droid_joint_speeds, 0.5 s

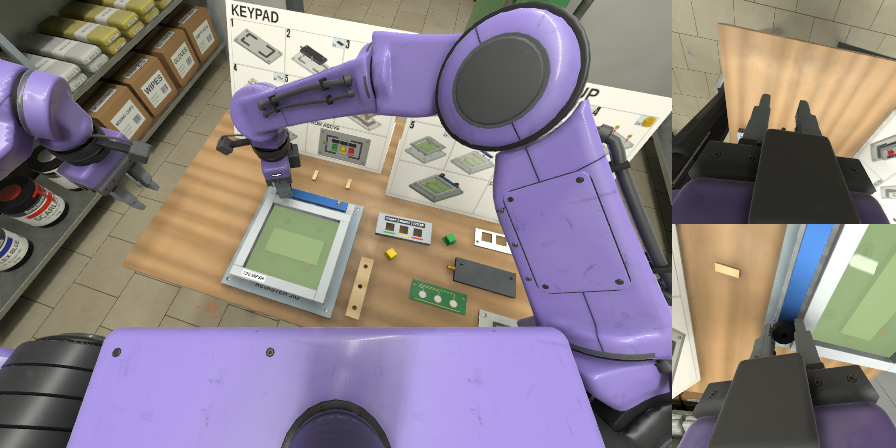R joints 125 -18 47 76 -16 -68 161, 454 118 941, 0 0 -100, -99 -17 0, 29. L joints 162 90 27 124 53 121 -115, 389 375 1012, 0 0 -100, 95 -30 0, 36. Torso joints 753. Base. Head 0 64. Camera 112 0 1448, 44 0 -90, 0 -100 0

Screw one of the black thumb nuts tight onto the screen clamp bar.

[0.00, -0.02, -0.01, -0.02, 0.01, -0.02, 0.01, 0.56, 0.00, 0.00, 0.00, 0.00, 0.00, -0.01, 0.00, 0.62, 0.000, 0.000, 0.000, 0.000, 0.00, 0.00]
